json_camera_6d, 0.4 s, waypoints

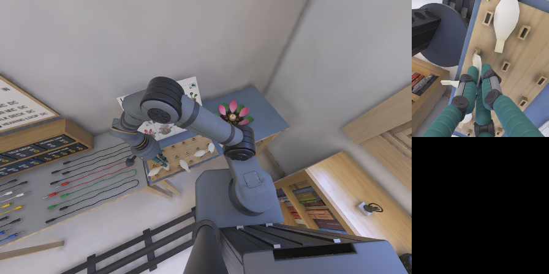R -215 137 713, 22 56 80, -97 4 24, 7. Base. Head -4 61. Camera 759, 0 -48 -87
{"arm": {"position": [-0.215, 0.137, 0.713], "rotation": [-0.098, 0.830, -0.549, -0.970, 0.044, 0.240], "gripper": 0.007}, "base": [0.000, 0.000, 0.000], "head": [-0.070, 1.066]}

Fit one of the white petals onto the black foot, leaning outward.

{"arm": {"position": [-0.205, 0.104, 0.682], "rotation": [-0.065, 0.835, -0.547, -0.974, 0.065, 0.215], "gripper": 0.000}, "base": [0.000, 0.000, 0.000], "head": [-0.073, 1.065]}
